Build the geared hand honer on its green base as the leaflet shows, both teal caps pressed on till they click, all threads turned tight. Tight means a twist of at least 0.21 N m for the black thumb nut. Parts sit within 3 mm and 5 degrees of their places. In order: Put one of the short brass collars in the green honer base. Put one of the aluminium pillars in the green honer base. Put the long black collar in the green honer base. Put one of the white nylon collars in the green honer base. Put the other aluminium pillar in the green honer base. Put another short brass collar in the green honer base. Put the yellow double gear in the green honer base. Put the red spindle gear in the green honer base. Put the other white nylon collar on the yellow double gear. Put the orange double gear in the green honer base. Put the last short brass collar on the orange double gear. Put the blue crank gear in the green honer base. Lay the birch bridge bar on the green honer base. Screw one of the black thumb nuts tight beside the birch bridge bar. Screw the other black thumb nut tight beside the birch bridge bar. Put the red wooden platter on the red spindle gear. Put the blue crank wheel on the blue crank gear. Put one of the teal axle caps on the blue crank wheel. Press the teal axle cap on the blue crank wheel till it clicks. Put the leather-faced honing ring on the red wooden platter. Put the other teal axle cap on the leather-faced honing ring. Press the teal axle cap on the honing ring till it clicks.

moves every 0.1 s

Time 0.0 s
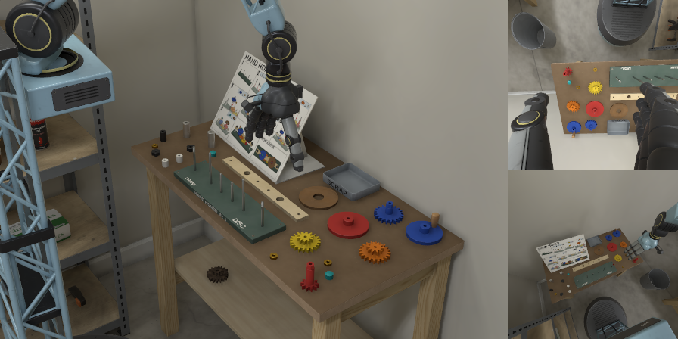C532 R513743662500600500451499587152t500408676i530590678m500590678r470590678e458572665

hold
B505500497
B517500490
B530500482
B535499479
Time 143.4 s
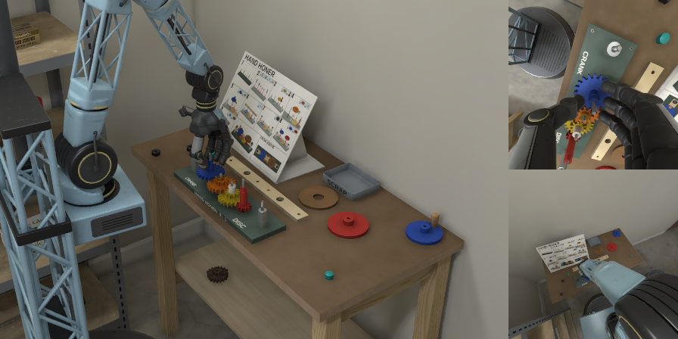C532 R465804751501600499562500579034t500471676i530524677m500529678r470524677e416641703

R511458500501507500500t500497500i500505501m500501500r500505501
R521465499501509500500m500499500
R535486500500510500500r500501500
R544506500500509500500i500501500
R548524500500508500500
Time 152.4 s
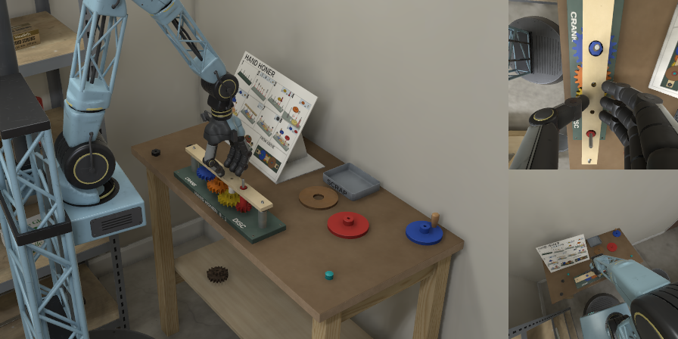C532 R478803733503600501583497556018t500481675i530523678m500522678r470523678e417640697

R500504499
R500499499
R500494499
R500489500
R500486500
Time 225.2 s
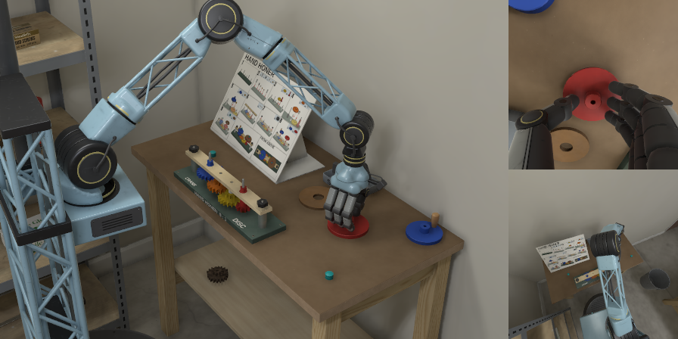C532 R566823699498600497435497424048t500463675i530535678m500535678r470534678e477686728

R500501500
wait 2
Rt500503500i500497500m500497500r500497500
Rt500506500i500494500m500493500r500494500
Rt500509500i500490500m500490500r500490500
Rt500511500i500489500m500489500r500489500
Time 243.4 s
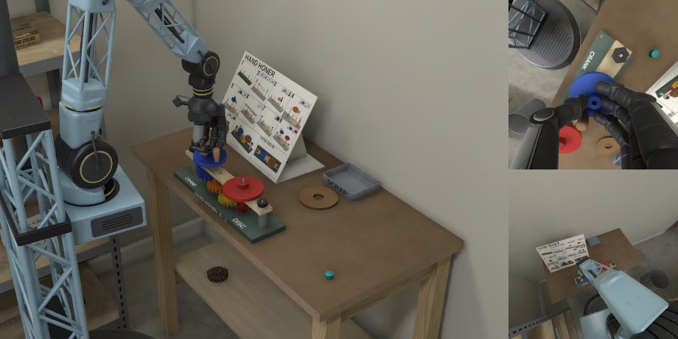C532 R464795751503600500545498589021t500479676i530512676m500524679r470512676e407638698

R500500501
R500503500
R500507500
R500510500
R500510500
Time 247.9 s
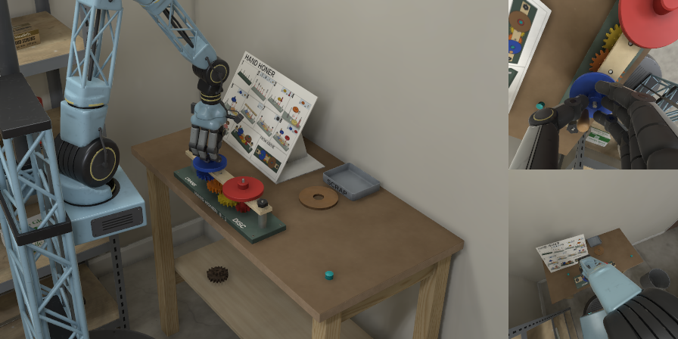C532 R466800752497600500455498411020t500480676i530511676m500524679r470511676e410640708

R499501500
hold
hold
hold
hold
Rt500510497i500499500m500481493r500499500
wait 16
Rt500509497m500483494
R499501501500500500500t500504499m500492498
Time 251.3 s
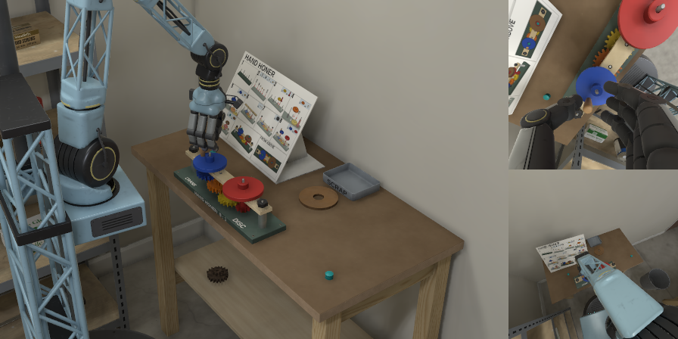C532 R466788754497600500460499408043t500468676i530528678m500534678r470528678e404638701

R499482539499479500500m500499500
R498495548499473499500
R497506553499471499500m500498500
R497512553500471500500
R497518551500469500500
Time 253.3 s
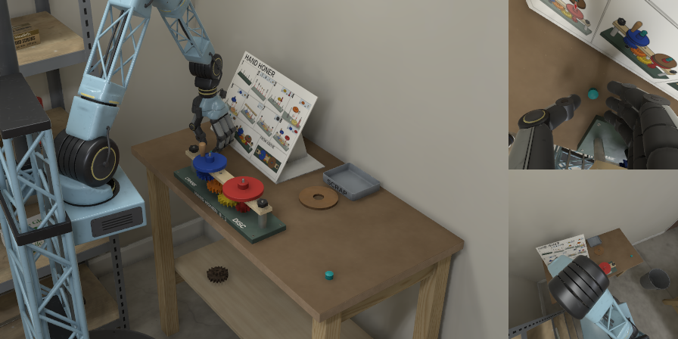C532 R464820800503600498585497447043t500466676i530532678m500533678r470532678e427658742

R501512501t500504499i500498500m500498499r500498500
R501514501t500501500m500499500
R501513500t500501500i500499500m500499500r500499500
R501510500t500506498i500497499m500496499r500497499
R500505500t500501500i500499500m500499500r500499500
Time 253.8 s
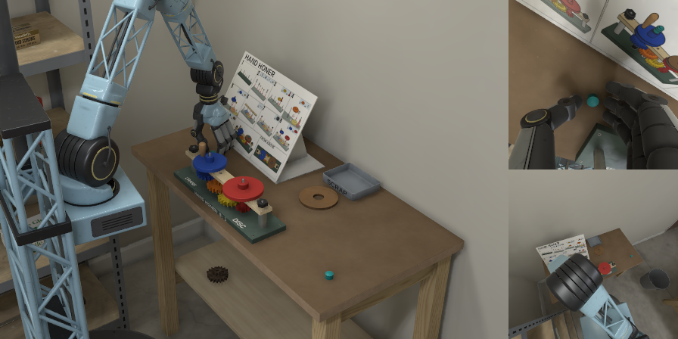C532 R465827801503600498585497447035t500470676i530529678m500529678r470529678e429661746

Rt500503500i500498500m500498500r500498500
Rt500506499i500497500m500497500r500497500
Rt500498501i500499500m500499500r500499500
Rt500500501i500499500m500499500r500499500
Rt500502501i500497500m500497500r500497500
Rt500503500i500493500m500496500r500493500
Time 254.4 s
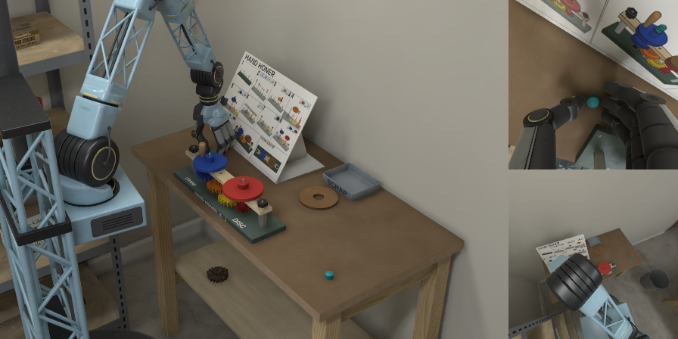C532 R465827801503600498585497447029t500474675i530526678m500526678r470526678e429661746

R500501500t500504500i500494500m500496500r500491500
Rt500505500m500495500r500496500
Ri500496500m500496500r500495500
Rt500504500i500496500m500496500
Rt500501500i500501500m500500499r500500501
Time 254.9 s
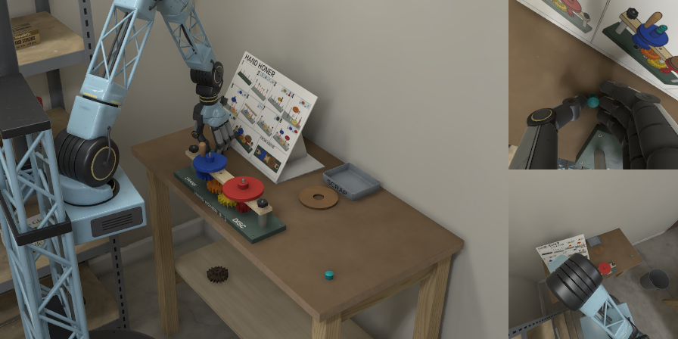C532 R465827801503600498585497447019t500477676i530518678m500520678r470517678e429661746

Rt500503499i500500499m500499500r500500499
Rt500506498i500499499m500497499r500499499
R501500499t500507497m500496499
R500495499500499499500i500497500m500495499r500497500
R500486499500498499500
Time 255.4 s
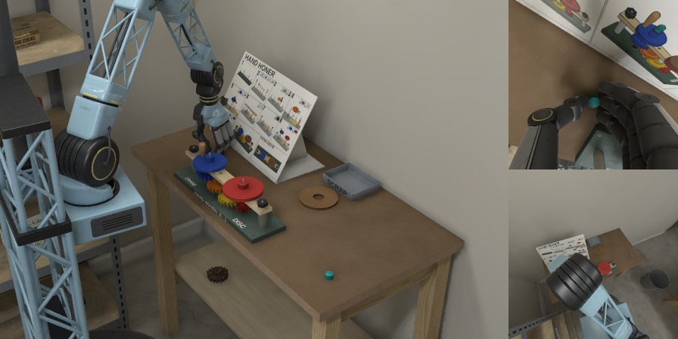C532 R465826801503600498585497447018t500480675i530517677m500521678r470516677e429661746

R500472497500495500500t500502500i500500501r500499500
R500461493500492500500t500499500i500502500m500495498r500501500
R500453485500489500500t500500501
R499450476499488500500t500502500i500501500
R500454466499488500500t500504499i500499500
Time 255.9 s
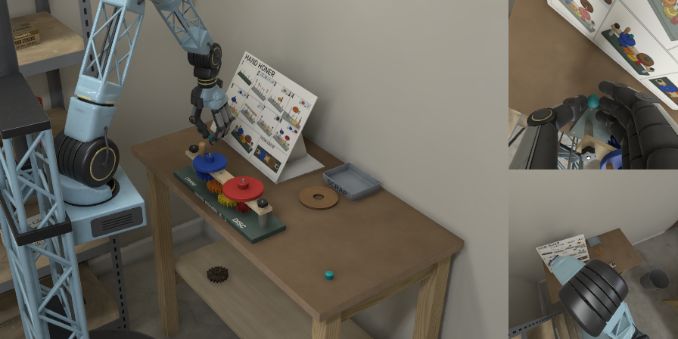C532 R465807795504600499592496461018t500478676i530518677m500520678r470516677e422650730

R501460459499488501500r500499500
R501466454500488501500t500505498m500495499
R501469451500488501500t500506498i500499499
R500470449499489500500r500499499
R500471450499489500500i500498500m500493498
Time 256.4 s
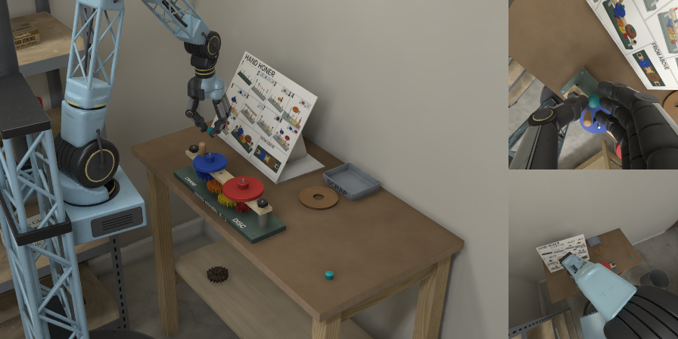C532 R465789772504600500598496481017t500480675i530516677m500521678r470515677e409640706

R500476452499489500500r500499500
R501483456499488501500
R501500466499488501500r500499500
R501515478499489500500m500492498
R501521489499493500500
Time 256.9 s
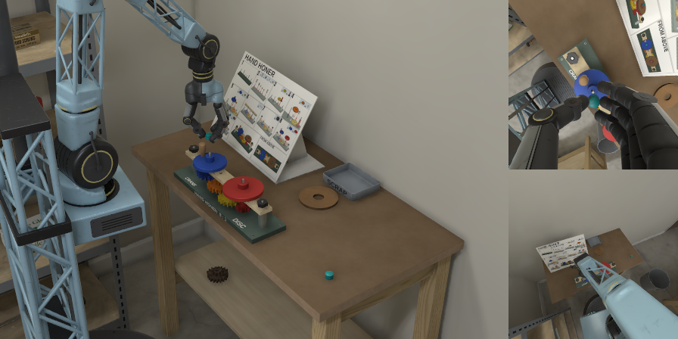C532 R465784753504600501600496501017t500481675i530515677m500521678r470514677e400637693

R500517496499496500500t500504499
R500510499499498500500t500501500i500501500m500494498r500501501
Ri500502500r500502501
Rt500501500
hold
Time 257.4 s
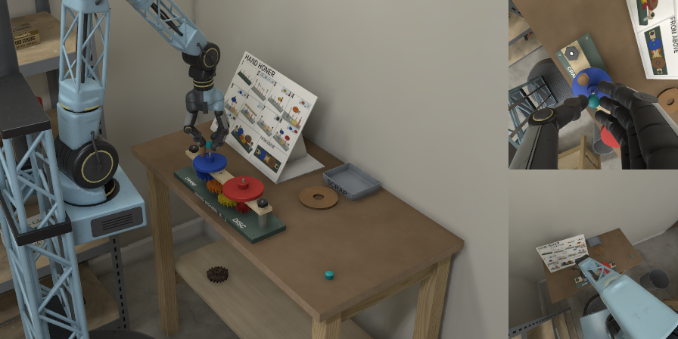C532 R465789751504600500600496505018t500479676i530516677m500521678r470515678e403637695

R500500500
R500504500501500498500
R499508500501500496500
R499510500501500496500
R499511500501500497500
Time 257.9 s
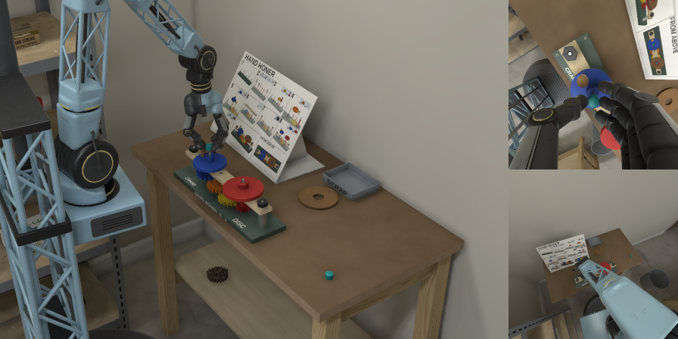C532 R465792752508600501600492505018t500479676i530517677m500520678r470515678e403637696

R500510500500500498500
R500509500
R500508500
R500507500
hold
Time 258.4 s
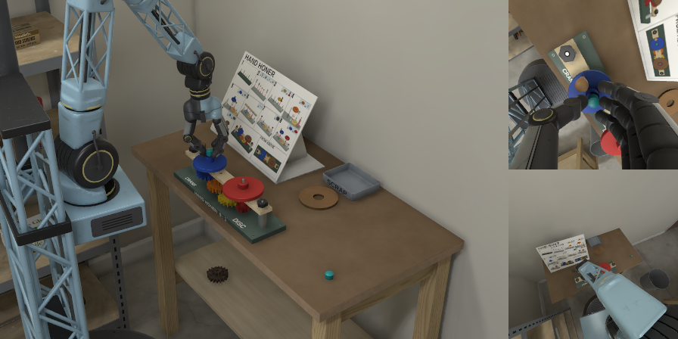C532 R465796752509600501599491505018t500479676i530517677m500520678r470515678e405638699

hold
hold
Rt500501500m500498499
Rt500501500m500499500
Rt500499500i500501500m500501500
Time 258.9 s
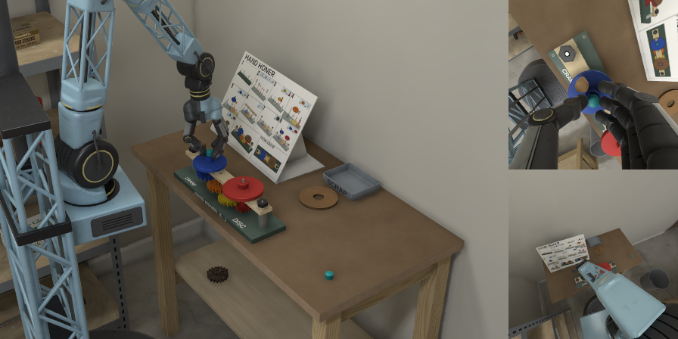C532 R465796752509600501599491505019t500479676i530517677m500521678r470515678e406638699

Rt500499500r500501500
Rt500498500i500502500m500501500r500502500
Rt500498500i500502500m500501500r500503500
Rt500495500i500506500m500505500r500506500
Rt500494500i500508501m500506500r500510501
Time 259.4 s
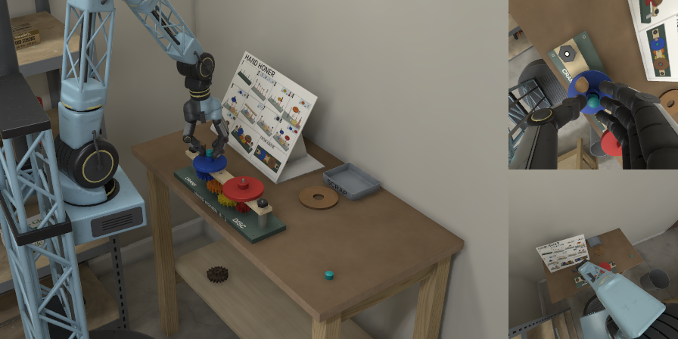C532 R465796752509600501599491505023t500476676i530519677m500523679r470518678e406638699

Rm500504500
Ri500505501
Rt500498500
Rr500501500
R500498499
R501493499500500502500
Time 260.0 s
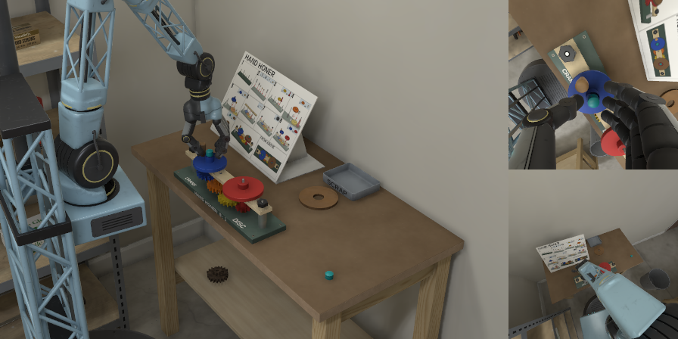C532 R465796752509600501599491505033t500471676i530527678m500527679r470527678e405638699

R502490499500500504500
R502488500499500504500
R501491500499500503500
hold
hold
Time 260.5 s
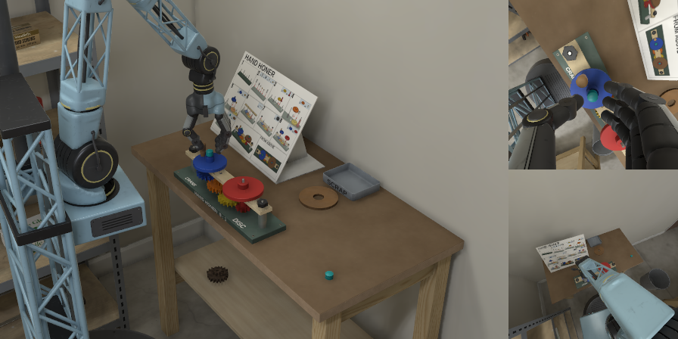C532 R465792751504600500600496505033t500471676i530527678m500527679r470527678e404638697

hold
R500500500
Rt500503500i500498500m500497500r500497500
Rt500506500i500495500m500494500r500494500
hold
Rt500506500i500495500m500494500r500494500
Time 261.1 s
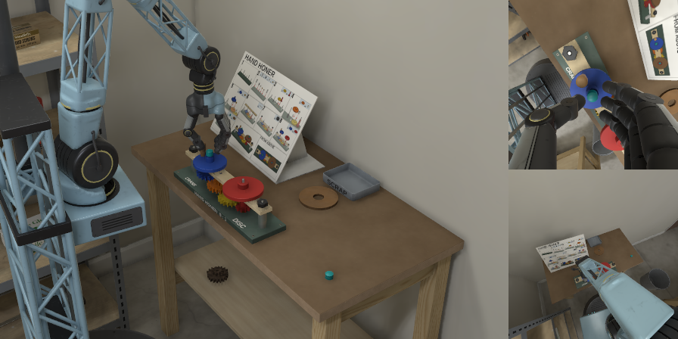C532 R465792751504600500600496505024t500475676i530523678m500523679r470522679e405638697

Rt500506500i500495500m500494500r500494500
Rt500506500i500495500m500494500r500494500
Rt500506500i500495500m500494500r500494500
Rt500506500i500495500m500494500r500494500
Rt500506500i500495500m500494500r500494500
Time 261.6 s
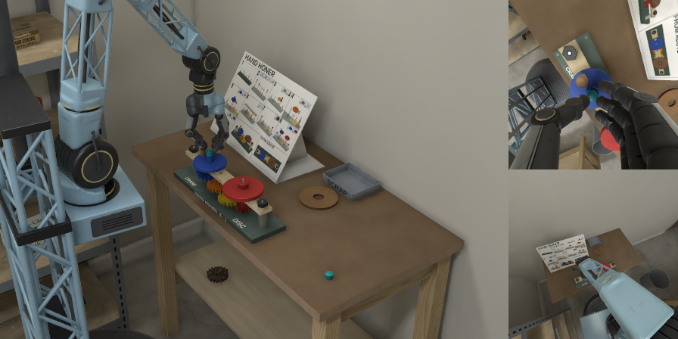C532 R465792751504600500600496505008t500483676i530516678m500515679r470514679e405638697

Rt500506500i500494500m500494500r500494500
Rt500506500i500494500m500494500r500494500
Rt500505500i500494500
Rt500502499i500499499m500498499r500498499
R500503500t500504498i500498499m500496498r500497499
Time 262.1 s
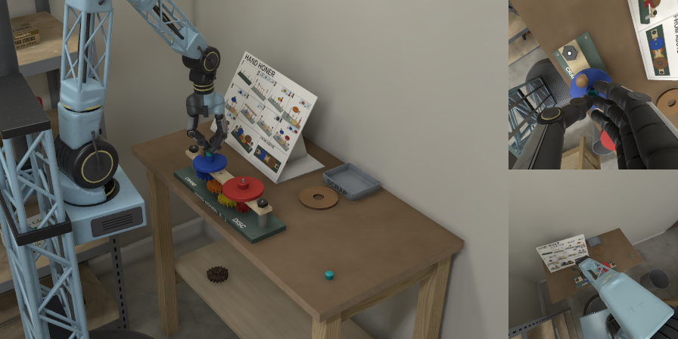C532 R465792751504600500600496505000t500489677i530509678m500509679r470507679e405638697

R500507500t500504498r500498499
R500510500i500498500
R499512500t500504499m500495499r500498500
R499514500500500501500t500506498m500493498r500498499
R500517500i500499499
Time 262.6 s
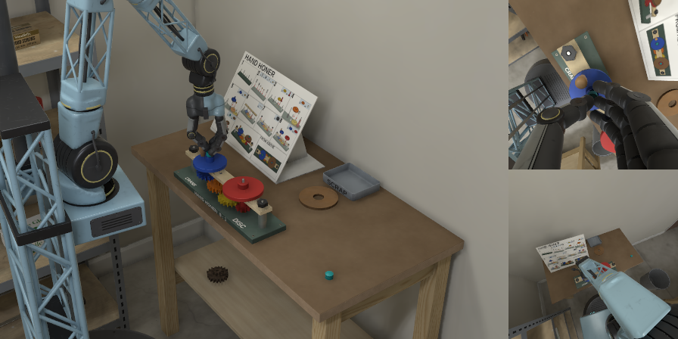C532 R465793751504600500600496505000t500490675i530507678m500510678r470504678e406638698

R500518500
hold
hold
R500509500t500503499i500502500m500495499r500502500
R500502500t500494500i500509501m500503500r500511501
R500498500t500484501i500518502m500511500r500517501
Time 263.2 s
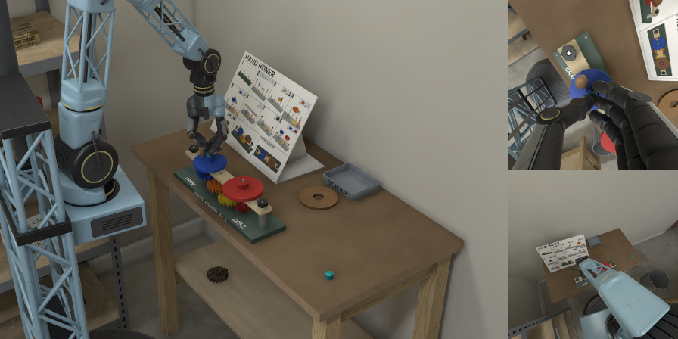C532 R465793752504600500600496505000t500489675i530509677m500511678r470506677e406638698

R499495500t500482501i500519501m500515500r500517501
R500494500t500485501m500514501r500516501
R500497500t500491500m500509500
hold
hold
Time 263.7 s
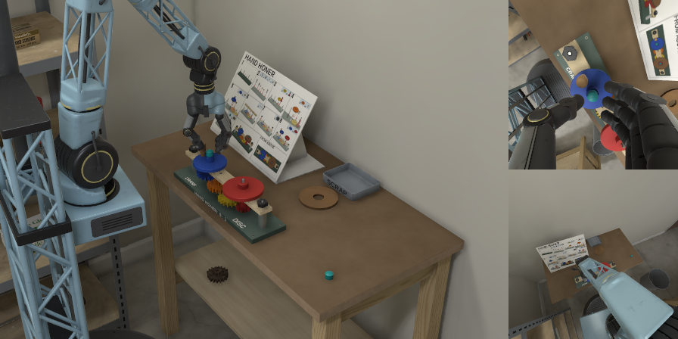C532 R465792752503600500600497505032t500471676i530527678m500527678r470527678e405638697

hold
hold
R500505500
R500510500
R499514500
R499513499
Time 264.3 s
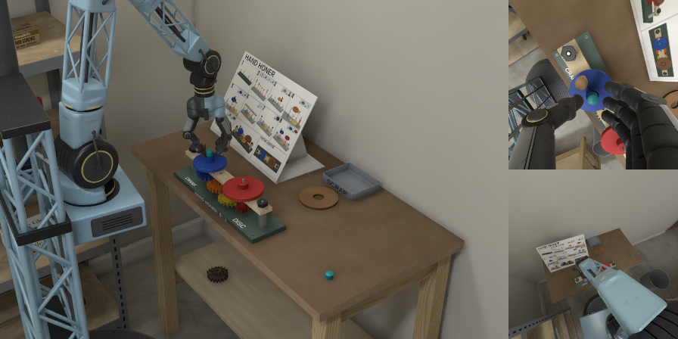C532 R465795752503600500600497505034t500470676i530528678m500527678r470527678e407638699

R499508499
hold
hold
Rt500502500i500499500m500498500r500497500
Rt500506500i500495500m500495500r500494500
Rt500509500i500492500m500492500
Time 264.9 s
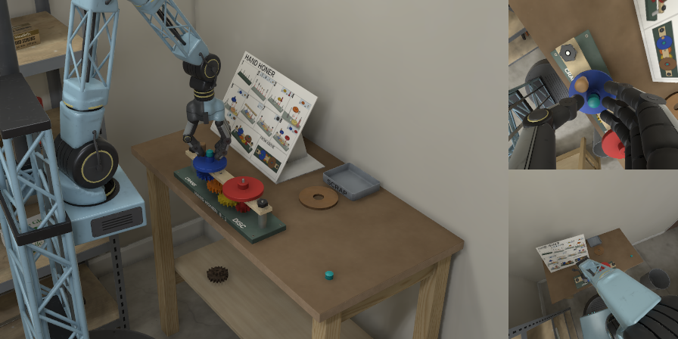C532 R465797751503600500600497505028t500473676i530525678m500525678r470524678e408639700

Rt500505500i500490500m500495500r500494500
Rt500505500i500495500m500495500r500494500
Rt500504500i500496500m500499500
Rt500503499i500501500m500498499r500499499
Rt500504498i500500499m500497499r500500499
hold
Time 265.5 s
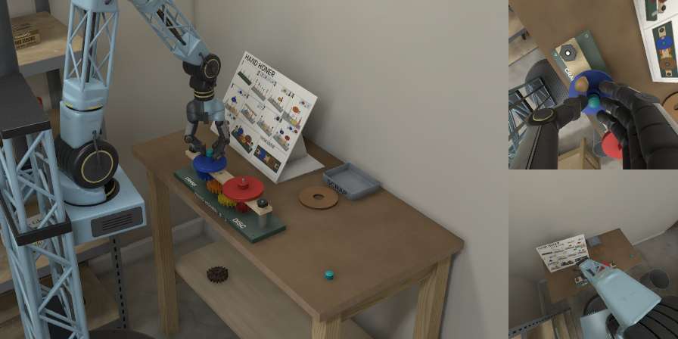C532 R465797751503600500600497505019t500479676i530518677m500521678r470518678e408639700

R500498500t500505498i500498499m500495499r500498499
R501496500t500505499i500498500
Rr500498500
hold
R500499500
hold
Rt500504499m500497499
Rt500501500m500499500
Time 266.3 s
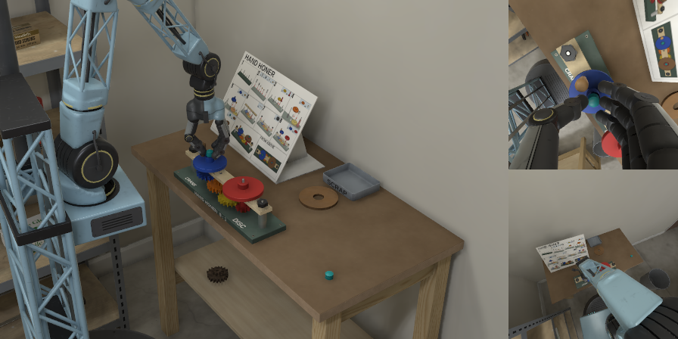C532 R465796751503600500600497505018t500479676i530516677m500521679r470516677e408639700

R500498500t500499500m500501500
Ri500501500r500501500
R500498500t500499500i500502500m500501500r500502500
R500498500t500499500m500501500
R500497500t500497500i500504500m500503500r500504500
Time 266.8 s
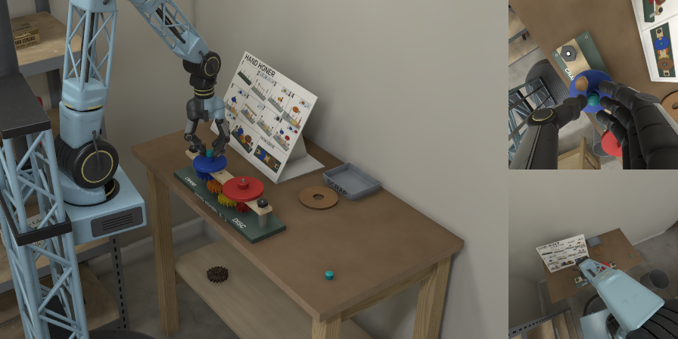C532 R465795752504600500600496505021t500478676i530518677m500522679r470518677e407638699

R500494499500501500500t500493499i500507500m500506499r500508500
R501489499t500490500i500511501m500509500r500511501
R505478499500505500500t500488500i500513501m500511500r500513501
R511470498500508500500t500488500i500513501m500512500r500513501
R523475495500511500500t500488500i500513500m500512500r500513500
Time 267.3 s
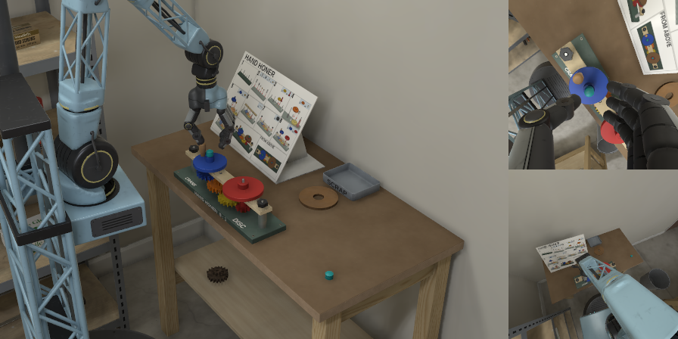C532 R468785751504600500600496497048t500464676i530533678m500535678r470533678e402637695

R536488492500512501500t500488500i500513500m500512500r500513500
R548503491500512501500t500487500i500513500m500512500r500513500
R554513490500511501500t500487500i500512500m500512500r500512500
R556517489500511500500t500487500i500512500m500512500r500512500
R557518489500511499500t500489500i500510500m500510500r500510500
